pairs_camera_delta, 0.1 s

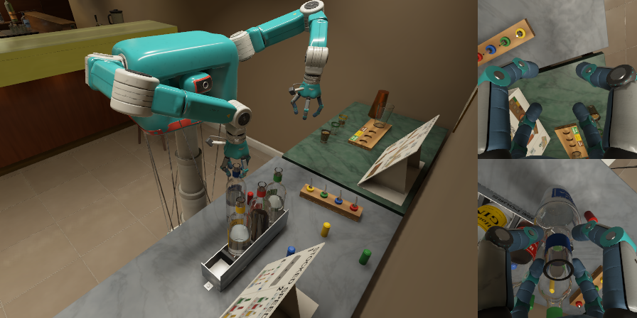R -10 40 903, -2 80 60, 80 -35 49, 42, tips 0 -28 123, 29 0 123, 0 27 123, -28 0 123. L 263 -182 1043, -2 80 60, -96 -18 20, 56, tips 0 34 123, 34 0 123, 0 -35 123, -35 0 123. Base. Camera 814, 2 -81 -59

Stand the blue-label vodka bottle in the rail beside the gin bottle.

R: position x=+0 y=+7 z=+6 grip=-6 thumb thumb_x=+0 thumb_y=+1 thumb_z=+0 index index_x=-1 index_y=+0 index_z=+0 middle middle_x=+0 middle_y=+0 middle_z=+1 ring ring_x=+1 ring_y=+0 ring_z=+0 | L: position x=+0 y=+0 z=+0 grip=-1 thumb thumb_x=+0 thumb_y=+0 thumb_z=+0 index index_x=+0 index_y=+0 index_z=+0 middle middle_x=+0 middle_y=+1 middle_z=+0 ring ring_x=+0 ring_y=+0 ring_z=+0
